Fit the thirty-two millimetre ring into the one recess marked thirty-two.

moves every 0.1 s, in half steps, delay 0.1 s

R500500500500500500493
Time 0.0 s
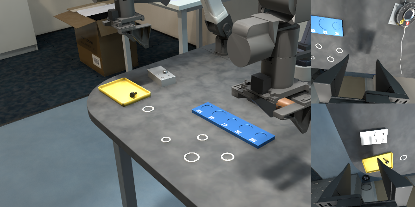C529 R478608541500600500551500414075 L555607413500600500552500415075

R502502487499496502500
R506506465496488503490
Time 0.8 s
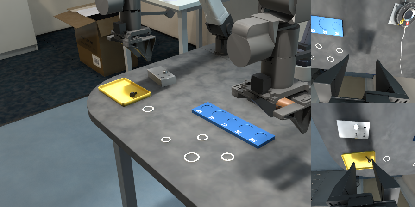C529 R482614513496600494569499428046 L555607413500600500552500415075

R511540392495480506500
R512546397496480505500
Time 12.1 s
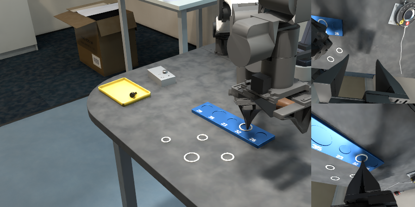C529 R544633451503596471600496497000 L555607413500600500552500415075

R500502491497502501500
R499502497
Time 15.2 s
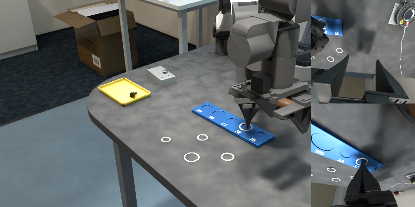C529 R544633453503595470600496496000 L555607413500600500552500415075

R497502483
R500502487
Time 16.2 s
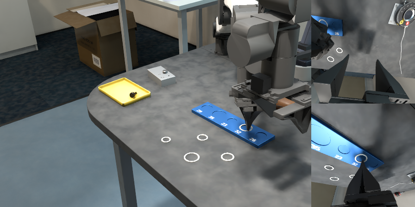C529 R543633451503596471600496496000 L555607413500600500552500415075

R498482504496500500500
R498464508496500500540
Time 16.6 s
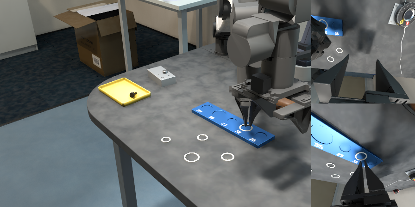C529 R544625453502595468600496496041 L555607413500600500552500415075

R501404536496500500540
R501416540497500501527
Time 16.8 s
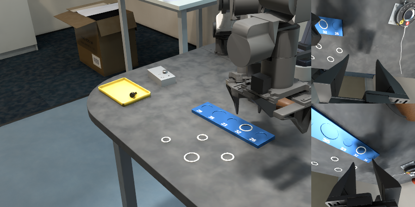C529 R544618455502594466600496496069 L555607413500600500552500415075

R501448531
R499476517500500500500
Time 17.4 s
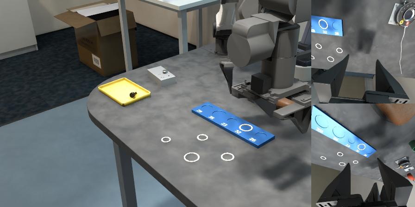C529 R544612459502594466600496496075 L555607413500600500552500415075

hold
hold
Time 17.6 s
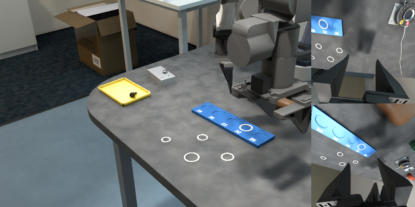C529 R544612459502594466600496496075 L555607413500600500552500415075

hold
hold
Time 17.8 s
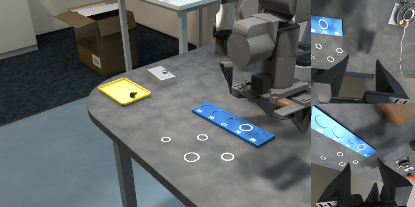C529 R544612459502594466600496496075 L555607413500600500552500415075

hold
hold
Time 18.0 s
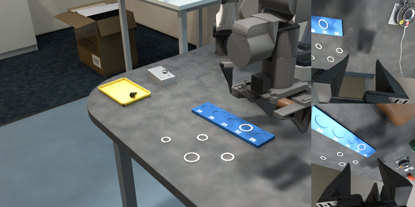C529 R544612459502594466600496496075 L555607413500600500552500415075

done
